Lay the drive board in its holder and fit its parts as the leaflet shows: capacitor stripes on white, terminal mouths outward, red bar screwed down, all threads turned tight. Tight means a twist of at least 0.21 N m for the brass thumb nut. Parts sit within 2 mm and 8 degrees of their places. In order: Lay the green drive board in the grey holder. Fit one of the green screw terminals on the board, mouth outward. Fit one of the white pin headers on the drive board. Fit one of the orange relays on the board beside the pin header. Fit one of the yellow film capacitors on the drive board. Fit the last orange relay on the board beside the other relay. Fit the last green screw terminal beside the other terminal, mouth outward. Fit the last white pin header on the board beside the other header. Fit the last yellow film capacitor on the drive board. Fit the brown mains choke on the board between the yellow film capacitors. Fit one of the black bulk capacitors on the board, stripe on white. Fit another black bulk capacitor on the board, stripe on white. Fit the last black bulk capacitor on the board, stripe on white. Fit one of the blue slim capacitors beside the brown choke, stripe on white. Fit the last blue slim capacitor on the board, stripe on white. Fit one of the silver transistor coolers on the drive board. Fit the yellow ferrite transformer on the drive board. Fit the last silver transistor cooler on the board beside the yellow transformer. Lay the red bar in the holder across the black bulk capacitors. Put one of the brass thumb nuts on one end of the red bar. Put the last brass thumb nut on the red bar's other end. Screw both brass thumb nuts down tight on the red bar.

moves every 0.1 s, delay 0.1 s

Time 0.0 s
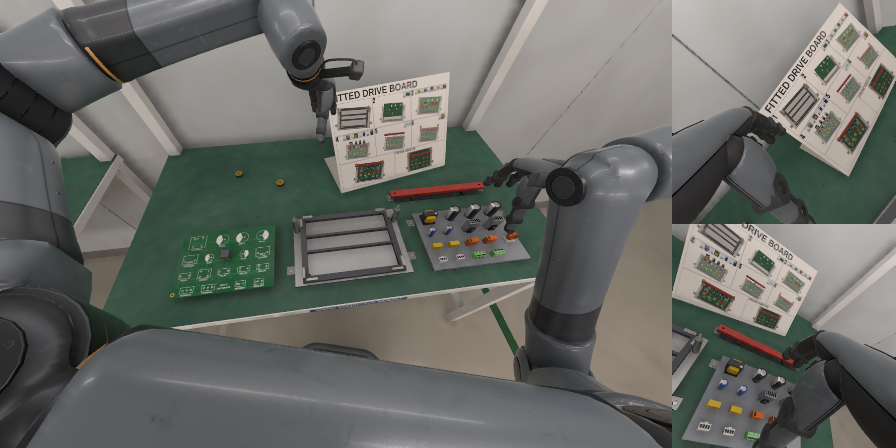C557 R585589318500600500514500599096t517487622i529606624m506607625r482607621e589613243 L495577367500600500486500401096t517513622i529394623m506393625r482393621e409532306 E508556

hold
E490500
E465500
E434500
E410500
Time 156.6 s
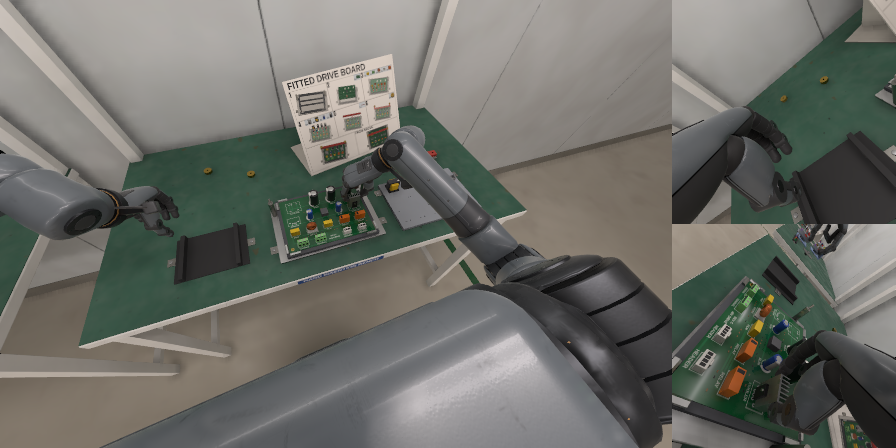C557 R515632360496599516400497490017t516524623i525569625m506545563r486542556e588603286 L405608319500600500529500404034t517479624i526428625m506428625r487460566e374536218 E479556

hold
Rt504520495i498481494
R500500499t504521494i498480493
hold
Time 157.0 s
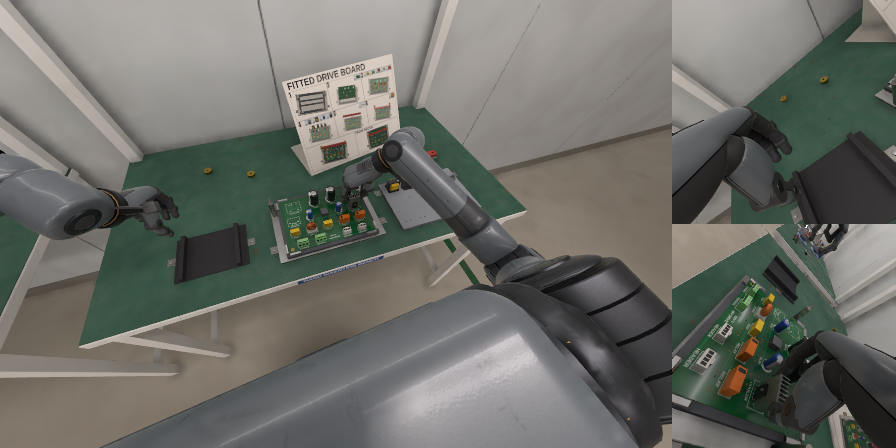C557 R515632360496599516400497490017t517524623i525568625m506545563r486542556e588603286 L405608319500600500529500404034t517479624i526428625m506428625r487460566e374536218 E479556

hold
R500501500
Rt503516496i498484495
R500501500t501505499i499495499
Rt500499500i500501500
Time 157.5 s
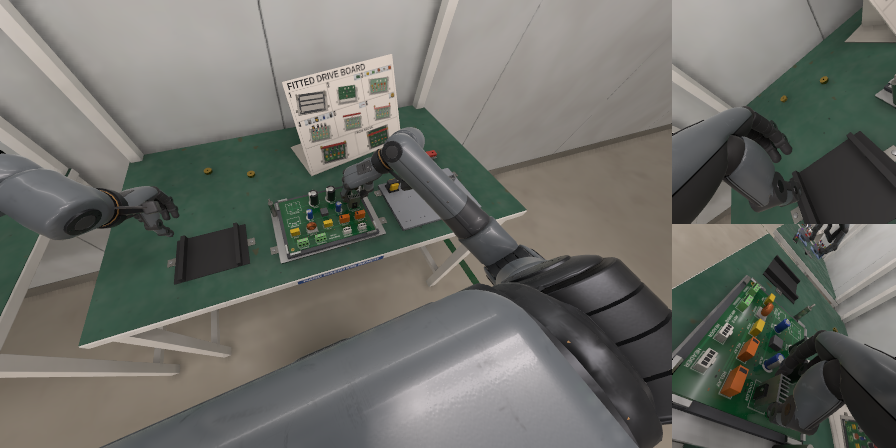C557 R515633360496599516400497490019t516522623i526570625m506545563r486542556e588603286 L405608319500600500529500404034t517479624i526428625m506428625r487460566e374536218 E479556

Rt500499500i500501500
Rt500499500i500502500
Rt500498500i500502500
Rt500497500i500503500
hold
Rt501498500m500499504r500499504
Rm500498507r500498506
R500498500m500498507r500498507
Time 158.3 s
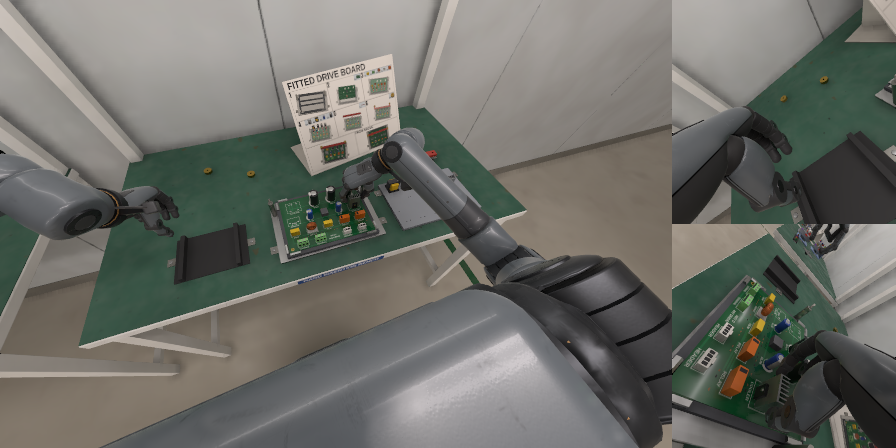C557 R515633360496599516400497490024t517519623i526573625m506544567r487541560e588603286 L405608319500600500529500404034t517479624i526428625m506428625r487460566e374536218 E479556

R501490500m500500506r500499505
R503483501m500501505r500500504
R514483508500499500500
R526487516t500498500i500503500r500500502e504493506
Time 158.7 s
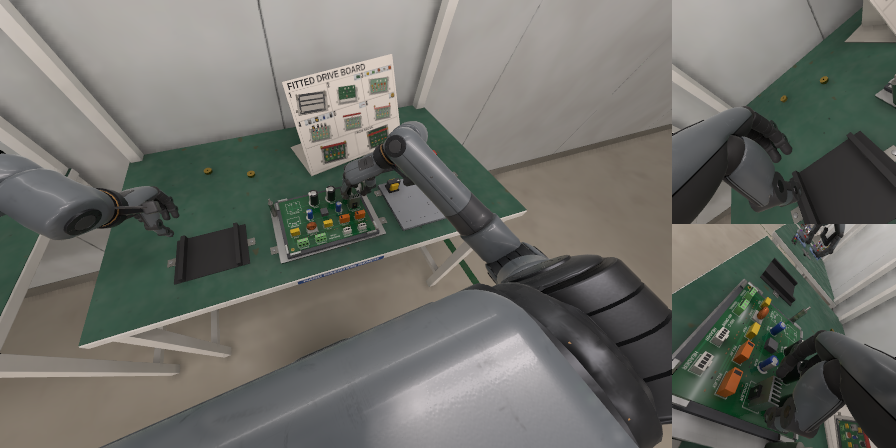C557 R518627361496599517401498490024t517518623i526574625m506544574r487540566e590601287 L405608319500600500529500404034t517479624i526428625m506428625r487460566e374536218 E479556

R534493521500499500500t500497500
R538498523500498500500
R540500524i500501500
R540500524500499499500
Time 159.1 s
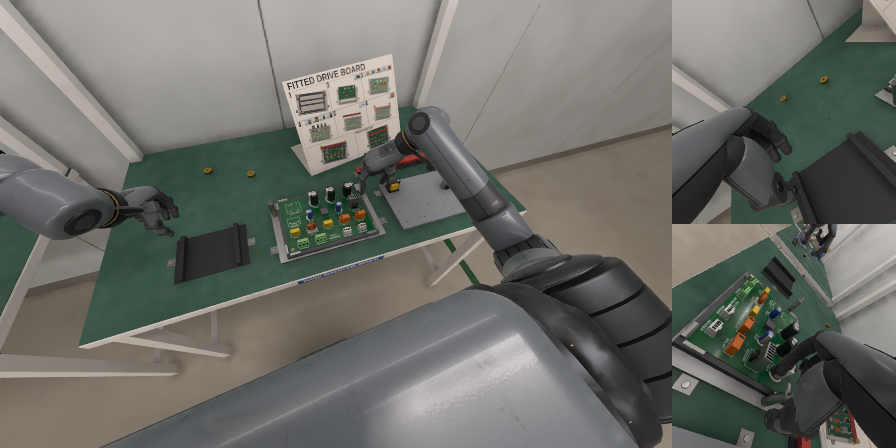C557 R534625371495599516401497488028t517516623i526576625m506544574r487540567e592598290 L405608319500600500529500404034t517479624i526428625m506428625r487460566e374536218 E479556

R538500524500498499500
R535501521
R524505515
R512509508
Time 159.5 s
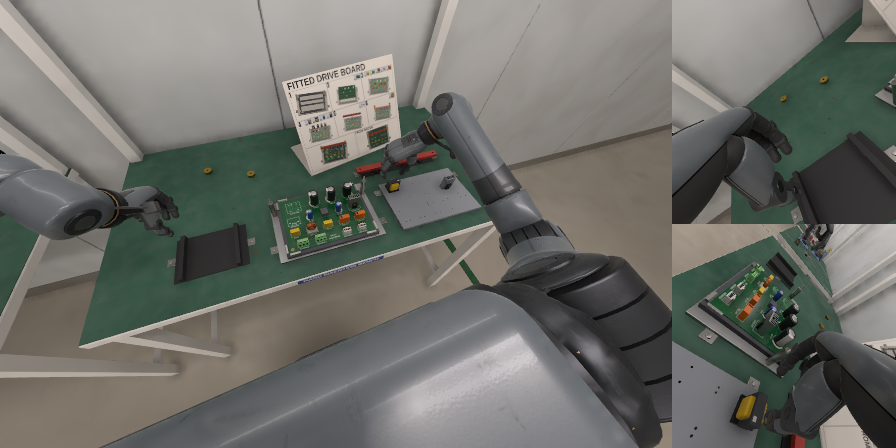C557 R549626380495599516401497486028t517516623i526577625m506544574r487540567e593593294 L404608319500600500529500404034t517479624i526428625m506428625r487460566e374536218 E479556

R504507503
R501503500
hold
hold
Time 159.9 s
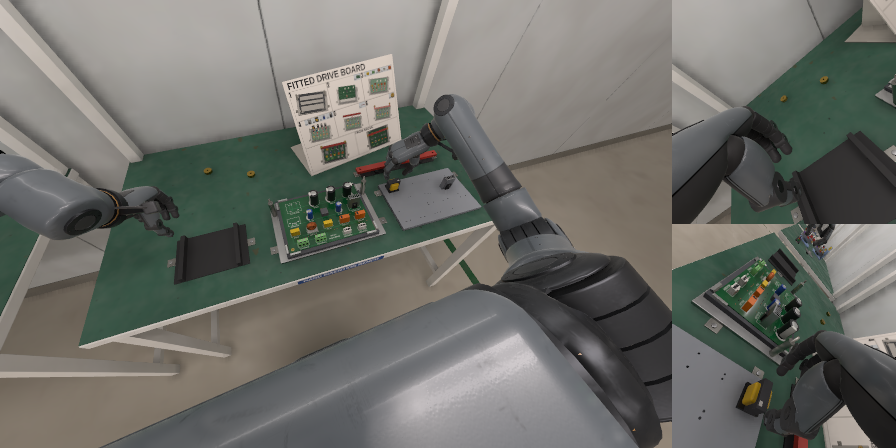C557 R550628380496599516401498486028t517516623i526577625m506544574r487540567e592593295 L405608319500600500529500404034t517479624i526428625m506428625r487460566e374536218 E479556

R500508500
R500517500
R500520500
R500517500
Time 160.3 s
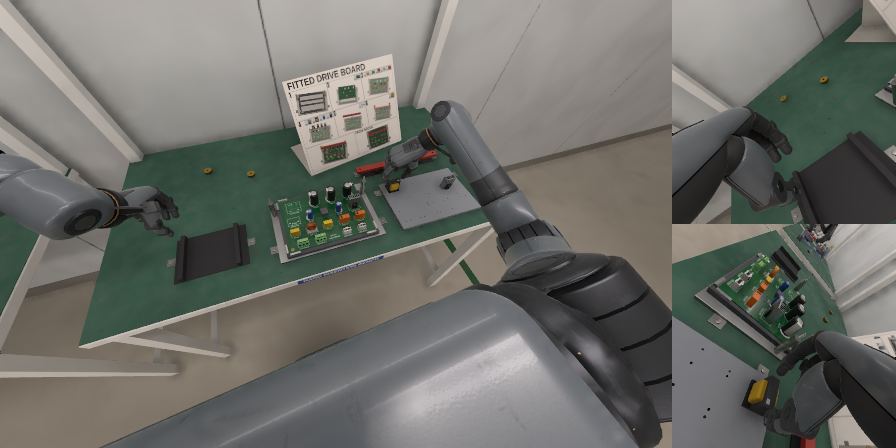C557 R550634380496599516401498486028t517516623i526577625m506544574r487540567e592595294 L405608319500600500529500404034t517479624i526428625m506428625r487460566e374536218 E479556

R500509499
hold
R500500500
Rt500503500i500497500
Rt500505500i500495500
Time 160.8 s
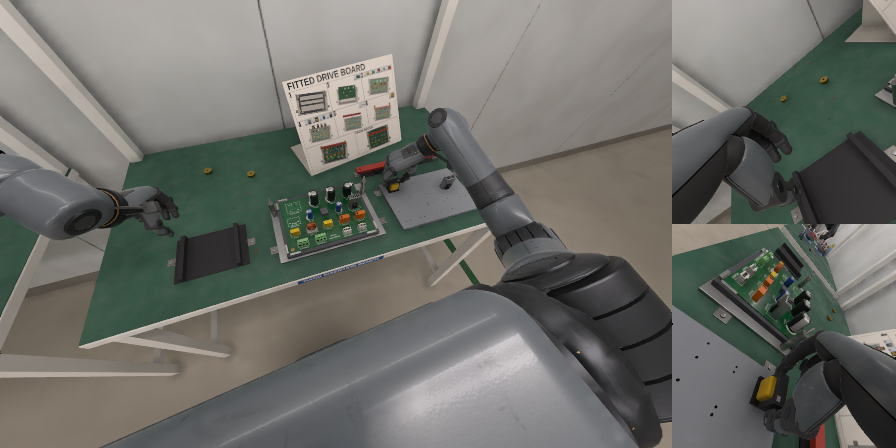C557 R550637380496599516401498486028t517516623i526576625m506544574r487540567e591595294 L405608319500600500529500404034t517479624i526428625m506428625r487460566e374536218 E479556

Rt500505500i500495500
Rt500504500i500500499
Rt501511498i499488497m500500499r500500499
Rt502523495i498476493m500500497r500500497
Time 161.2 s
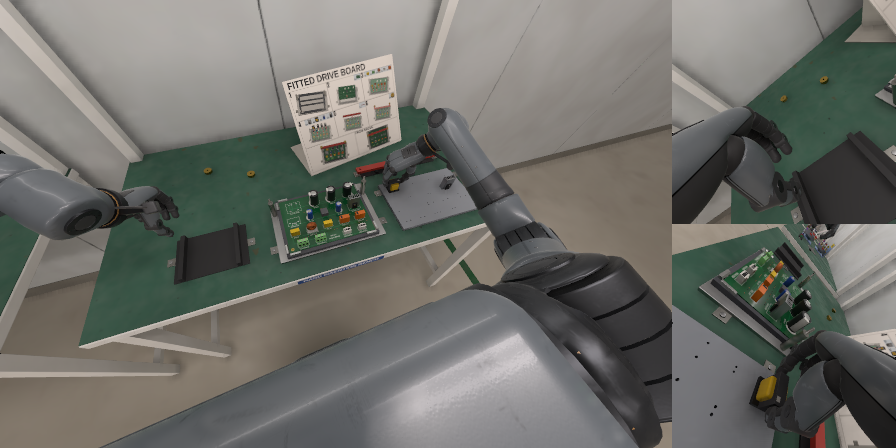C557 R550637380496599516401498486024t517519624i526574625m506544574r487540567e591595294 L405608319500600500529500404034t517479624i526428625m506428625r487460566e374536218 E479556

Rt503532490i497467488
Rm500500497r500500497
Rt505532490i497468488m500500497r500500497
Rt506530491i498470489m500500497r500500497
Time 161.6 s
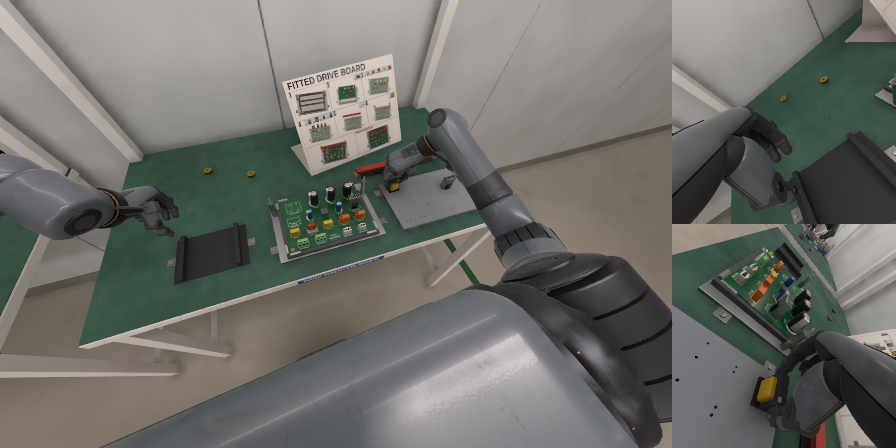C557 R550637380496599516401498486020t514521623i526572624m506544571r487540563e591595294 L405608319500600500529500404034t517479624i526428625m506428625r487460566e374536218 E479556

Rt506528492i498472491m500500497r500500497
R501497500t505523494i498476493m500500497r500500497
R501487500t505521495i498478494m500500497
R500475500t504519496i498479495m500500497r500501498
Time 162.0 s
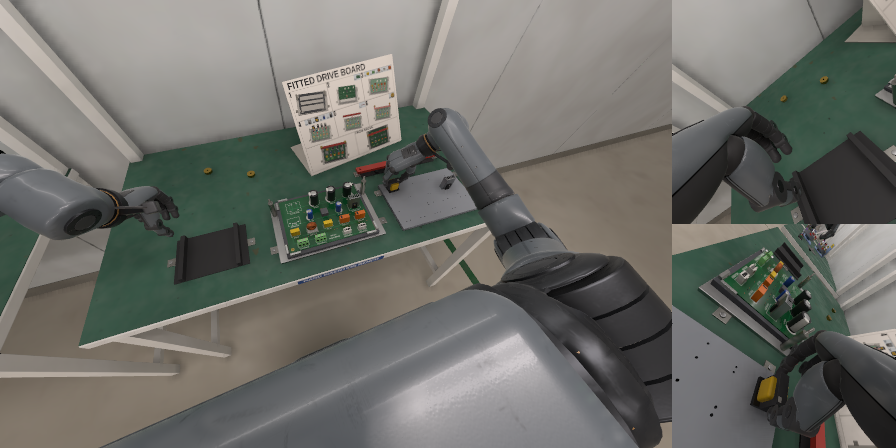C557 R550636380496599516401498486021t515521623i526572625m506544567r487540559e592595293 L405608319500600500529500404034t517479624i526428625m506428625r487460566e374536218 E479556

R498464499t504517496i498481495m500500497r500501498
R496458498t504516497i498482496m500501498
R485461495t504515497i499485496r500501499
R471469491t504514497
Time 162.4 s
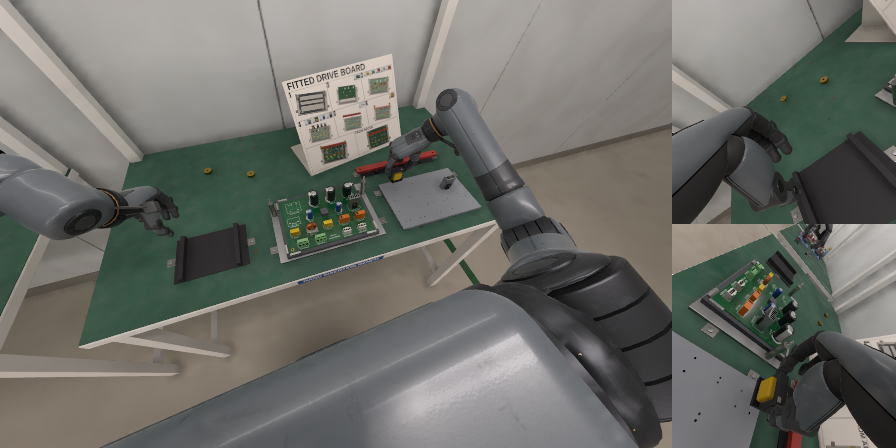C557 R548620380496599517401498486022t516520623i526572625m506545564r487541557e593591296 L404608319500600500529500404034t517479624i526428625m506428625r487460566e374536218 E479556

R458482488501500500500i499486496r500501499
R450494486t503515497i499485496
R447499485t503519496i498482495r500501500
R448499485t503522495i498479494
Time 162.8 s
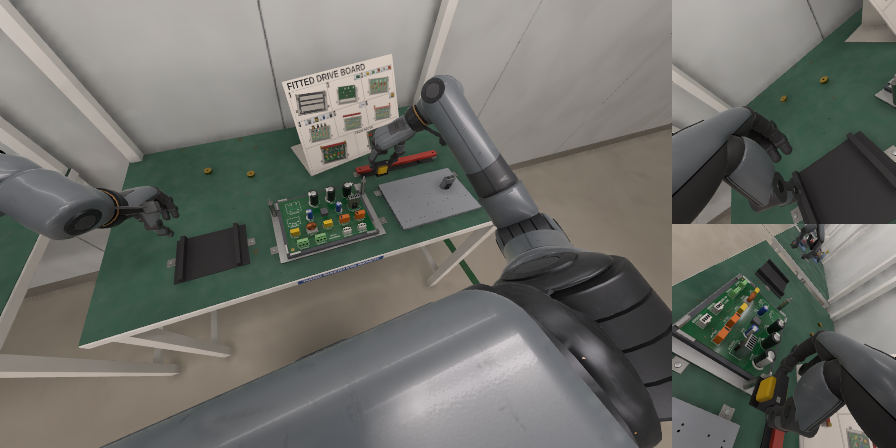C557 R529614374496598517401499486022t517520623i526572625m506545563r486542556e589594298 L405608319500600500530500404034t517479624i526428625m506428625r487460566e374536218 E479556

R448500484t503523494i498478493
R448499484501500501500t504523495
R448499485t504522495i498479494
R447499485e474508508
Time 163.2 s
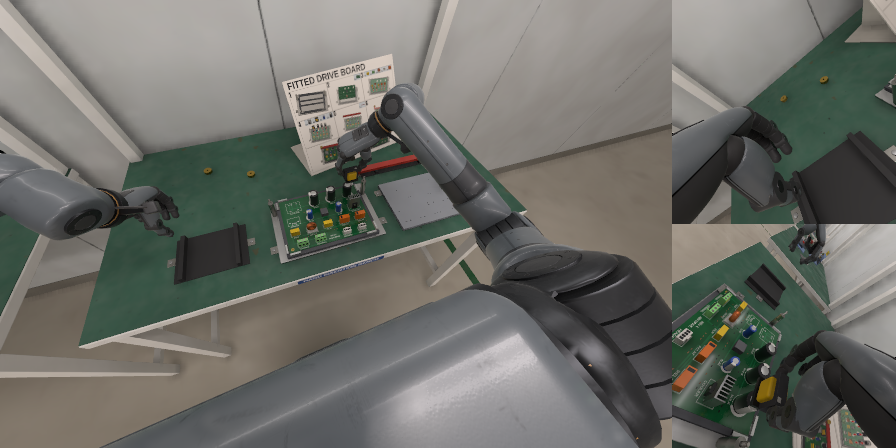C557 R506614368496598518401498486022t516520623i526571625m506545563r486543557e581596301 L405608319500600500529500404034t517479624i526428625m506428625r487460566e374536218 E479556

R448499484
R448500485501501501500t504521495i498480494
R449502485
R453505486t505520496
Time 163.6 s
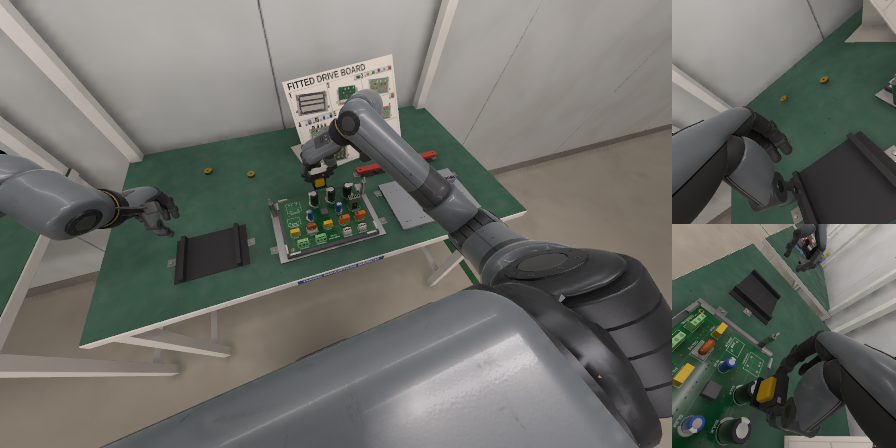C557 R483614362496598518401498487022t516520623i526572625m506545563r486543557e568599305 L405609319500600500530500404034t517479624i526428625m506428625r487460566e374536218 E479556

R464512489
R477519493
R489525496
R496527499
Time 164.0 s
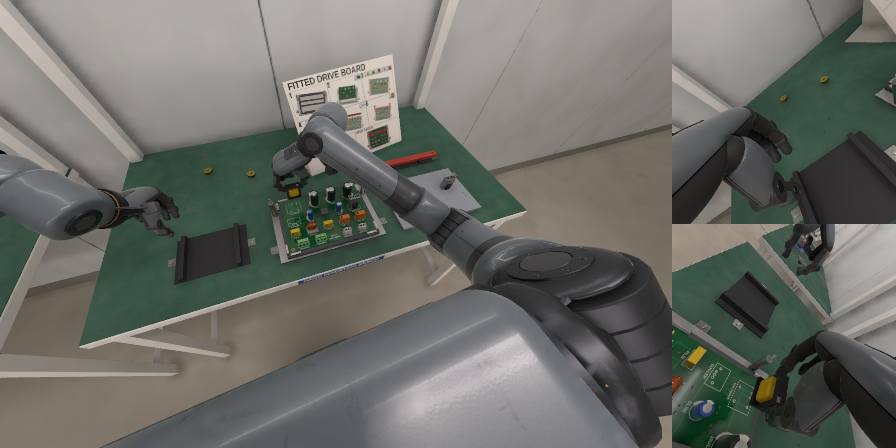C557 R468621358496598519401498487022t517520623i526572625m506545563r486543557e562601305 L405609319500600500529500404034t517479624i526428625m506428625r487460566e374536218 E479556

R499525500
R500520500
R500512499
hold
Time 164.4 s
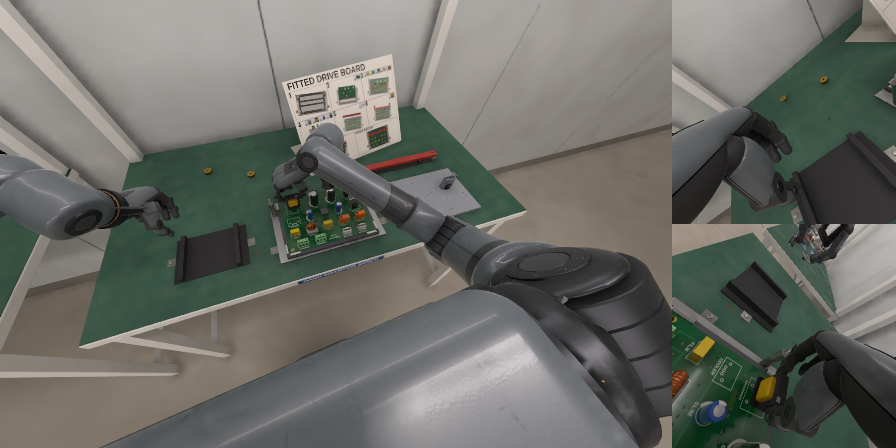C557 R468631357495598519401498487022t517520623i526572625m506545563r486543557e562604302 L405609319500600500529500404034t517479624i526428625m506428625r487460566e374536218 E479556

hold
hold
R500500500
R499502500500501500500
R498503500
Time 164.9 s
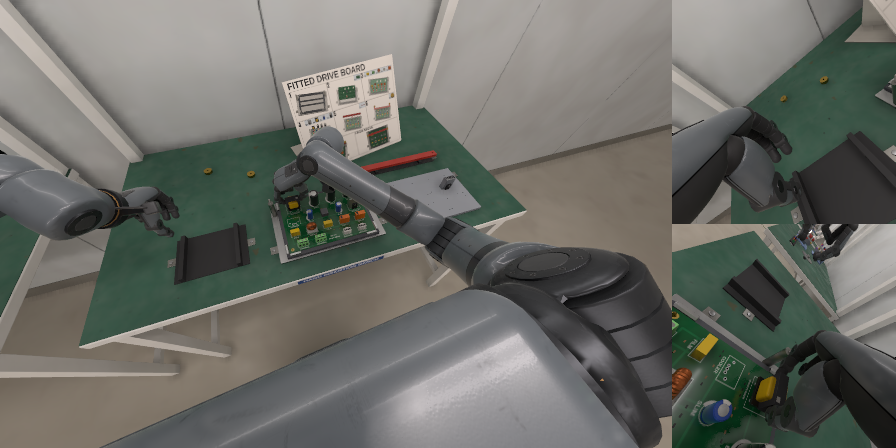C557 R468632357495598519401498487022t517520623i526572625m506545563r486543557e562604302 L405609319500600500529500404034t517479624i526428625m506428625r487460566e374536218 E479556

R498502501
R499501501
R499501500
R500502499
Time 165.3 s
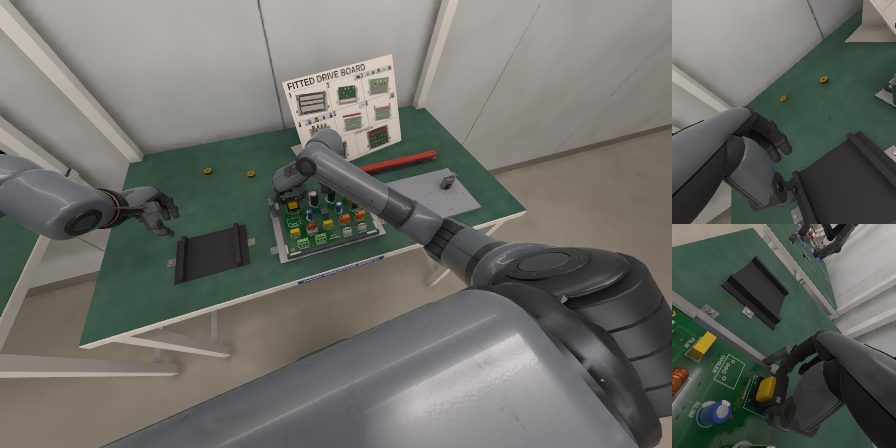C557 R467633358495598519401498488022t517520623i526572625m506545563r486543557e561604302 L405609319500600500529500404034t517479624i526428625m506428625r487460566e374536218 E479556

R500502499
R500501500
R500500500
hold
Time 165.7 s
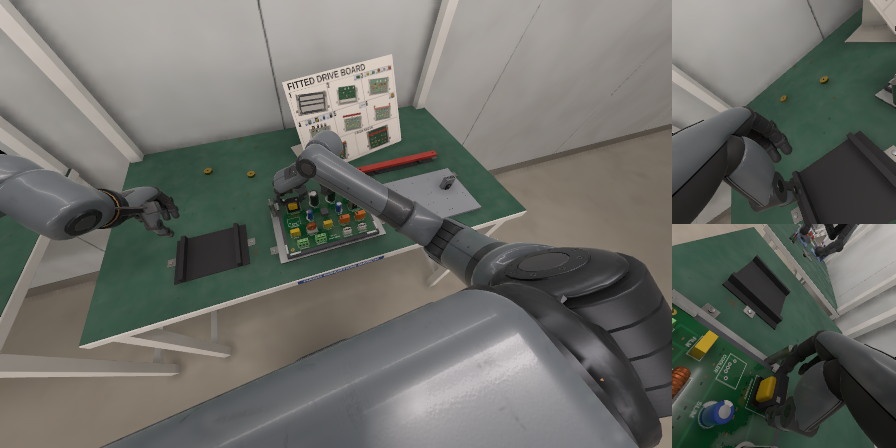C557 R467634358495598519401498488022t517520623i526572625m506545563r486543557e561604302 L405608319500600500529500404034t517479624i526428625m506428625r487460566e374536218 E479556

hold
R500500500
R500502500t502516497i499485497
Rt501505499i500495499
Rt500499500i500501500
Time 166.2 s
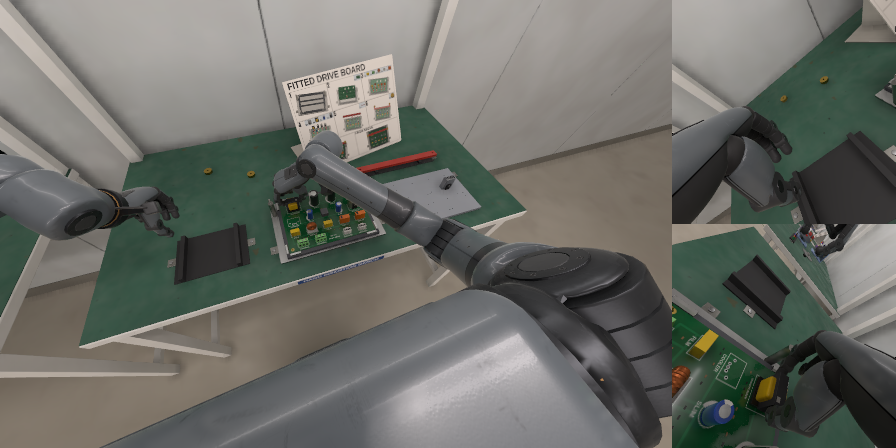C557 R467635358495598519401498488022t517520623i526572625m506545563r486543557e561604302 L405609319500600500529500404034t517479624i526428625m506428625r487460566e374536218 E479556

Rt500499500i500501500
Rt500498500i500501500
Rt500498500i500502500
Rt500497500i500503500
hold
Rm500499505r500498504
Rt501500500m500498507r500499505
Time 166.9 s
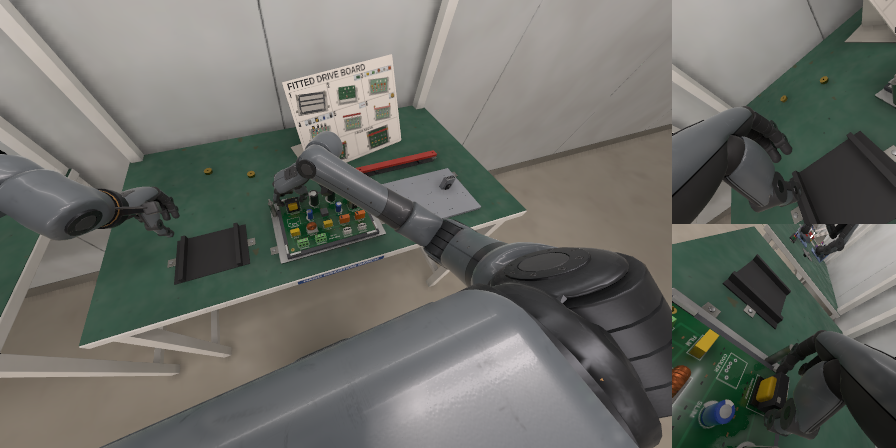C557 R467635358495598519401498488029t516515624i526576625m506545564r486543557e561604302 L405609319500600500529500404034t517479624i526428625m506428625r487460566e374536218 E479556

R500498500m500499507r500499505
R501488500m500500506r500499505
R504478500t500503500i500497500m500500505r500499505
R517475503t500504500i500496500m500500503
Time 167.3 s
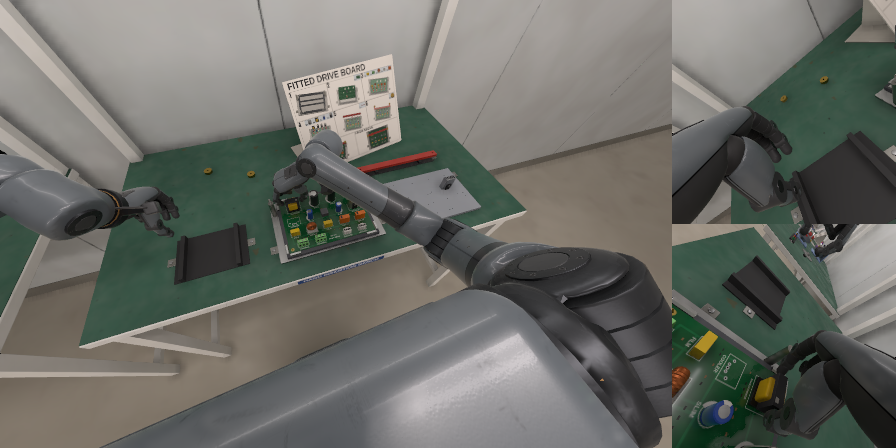C557 R467631358495598519401498488029t517515623i526576625m506544573r487541564e562603303 L405609319500600500529500404034t517479624i526428625m506428625r487460566e374536218 E479556

R533479507t500512499i499488498m500500499r500499500e519496499
R545488508499500500500t500502500i500497500m500501500r500500501e526498493
R552496510i500503500m500500501r500500501e530498490
R554500511
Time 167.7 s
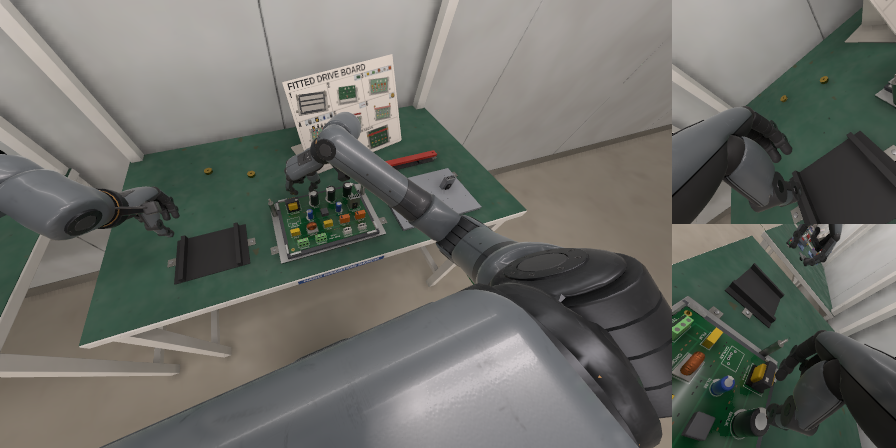C557 R483623361495598519401497488018t517522623i526569624m506544574r487540566e573602300 L405608319500600500529500404034t517479624i526428625m506428625r487460566e374536218 E479556

R553501510
R552501510499500499500t500499500
R553500510
R553500511
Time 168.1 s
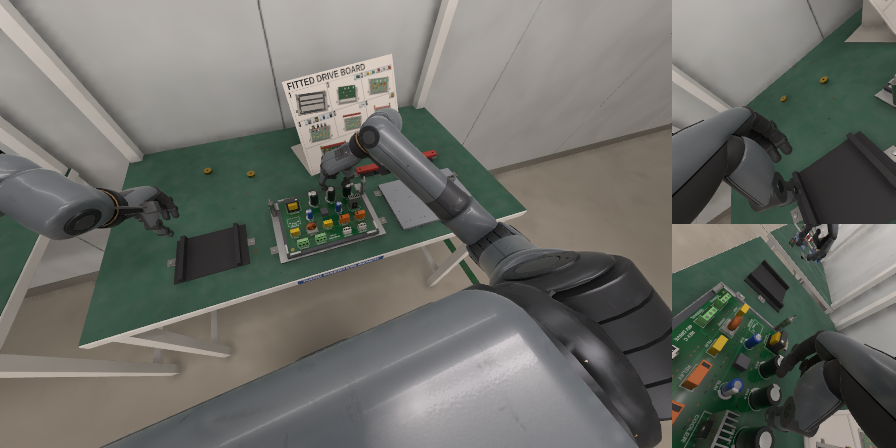C557 R506623365495598518401498488023t517519624i526574625m506544575r487540567e586599295 L405608319500600500529500404034t517479624i526428625m506428625r487460566e374536218 E479556

R553501511
R553501510
R553500510
R552500510
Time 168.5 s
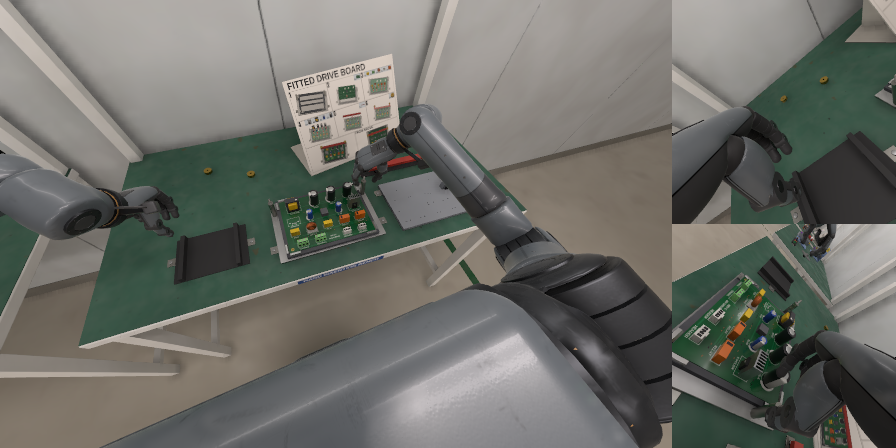C557 R530623369495598518401498488023t517519623i526574625m506544575r487540567e595595290 L404608319500600500529500404034t517479624i526428625m506428625r487460566e374536218 E479556

R552500510
R553501511
R553500511
R553500510499500500500
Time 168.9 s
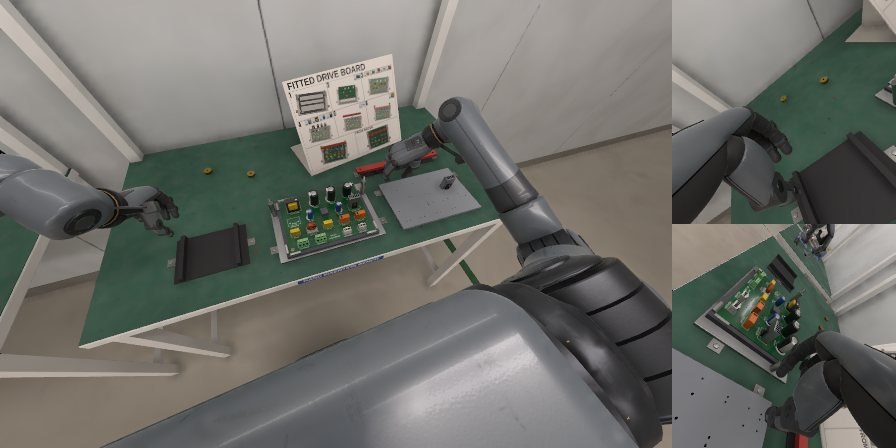C557 R553624374495598518401497488023t517519623i526574625m506544575r487540567e600591288 L404608319500600500529500404034t517479624i526428625m506428625r487460566e374536218 E479556

R553500510
R552500510
R552500510
R552500510
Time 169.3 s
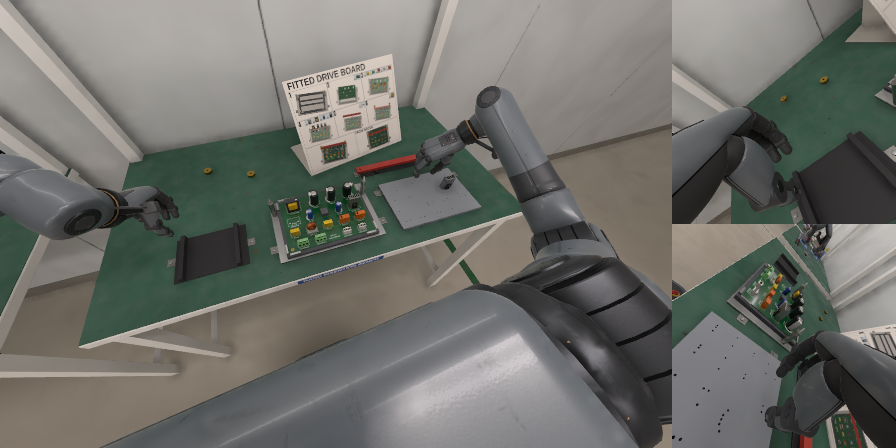C557 R577624378495598517401497488023t517519623i526574625m506544575r487540567e602585290 L404608319500600500529500404034t517479624i526428625m506428625r487460566e374536218 E479556

R548501510
R535505507
R521509504
R509507502
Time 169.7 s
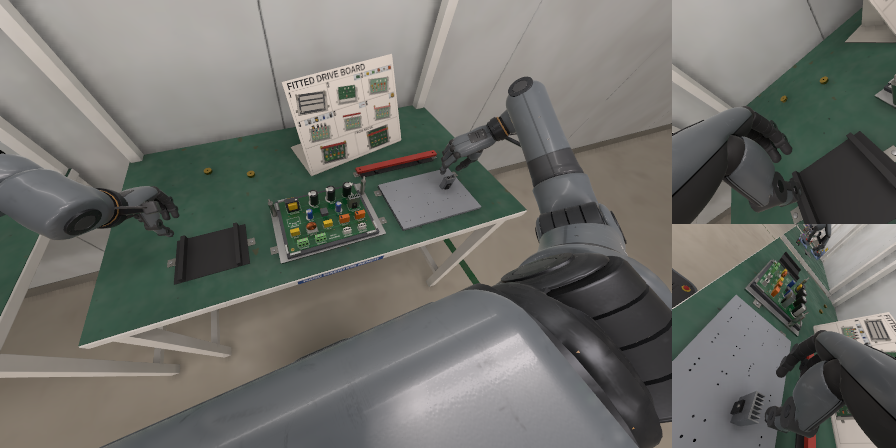C557 R595625381494598517401496488023t517519623i526574625m506544575r487540567e601581296 L404608319500600500529500404034t517479624i526428625m506428625r487460566e374536218 E479556

hold
hold
hold
R500506500499501500500
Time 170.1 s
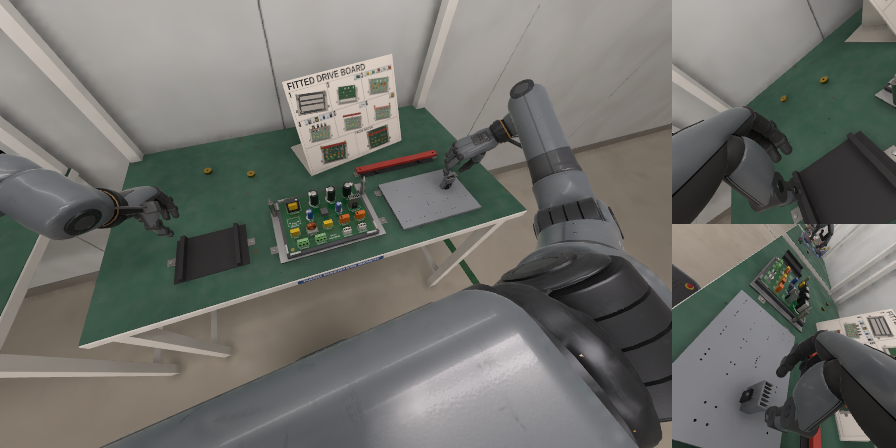C557 R597626382495598517401497488023t517519623i526574625m506544575r487540567e601581296 L405608319500600500529500404034t517479624i526428625m506428625r487460566e374536218 E479556

R500512500
R500514500
R500513500500500499500
R500512500
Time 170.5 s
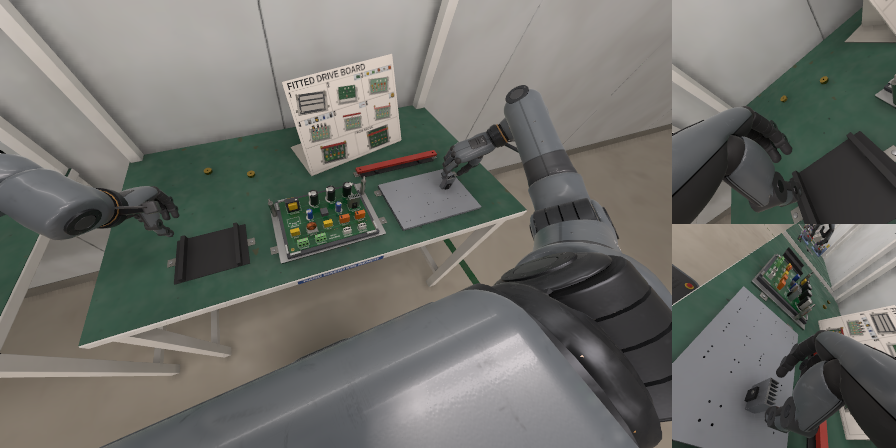C557 R597631382495599516401497489023t517519623i526574625m506544575r487540567e600582296 L405608319500600500529500404034t517479624i526428625m506428625r487460566e374536218 E479556

R500510500
R500506500
hold
hold
